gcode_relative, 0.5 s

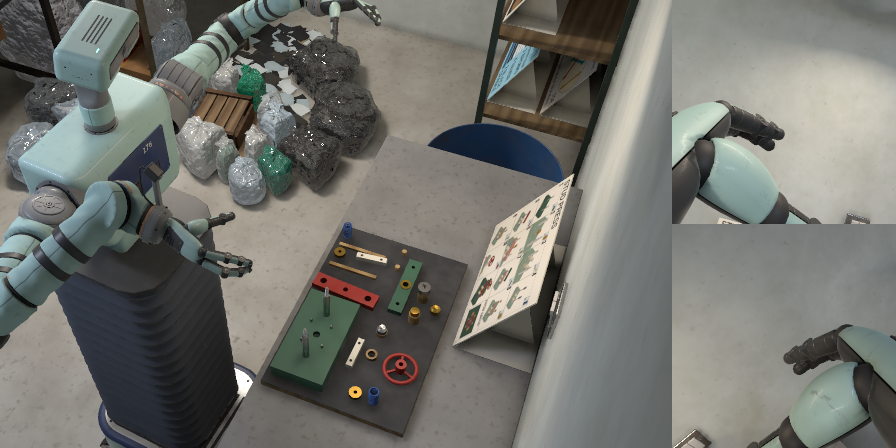R 468 -223 660, 65 71 -28, 71 -69 -10, 81, tips 13 -10 103, 18 89 104, 3 90 105. L 364 432 623, 66 -71 -26, -74 -53 -42, 81, tips 13 10 103, 18 -89 104, 3 -89 105. Base. Camera 953 -872 1608, -29 60 -75, 90 44 1

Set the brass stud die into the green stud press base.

T1 G91 G1 X-0.2 Y-0.9 Z0.0
T2 G91 G1 X-0.1 Y-1.0 Z0.3 A0.1 B0.1 C0.0 S80.6
M100 (base) 61.6 -41.9 0.0
